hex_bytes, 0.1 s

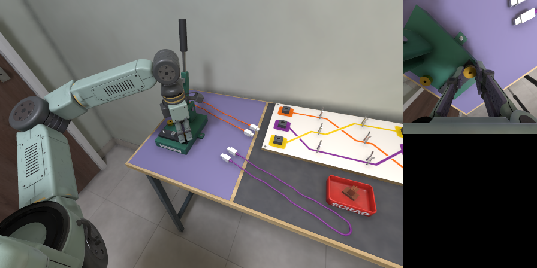R -114 462 464, 0 100 0, 32 0 -95, 25. Camera 1328, -8 71 70, 99 11 0

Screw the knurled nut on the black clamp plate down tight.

8017FC8037FF802AB2FFF
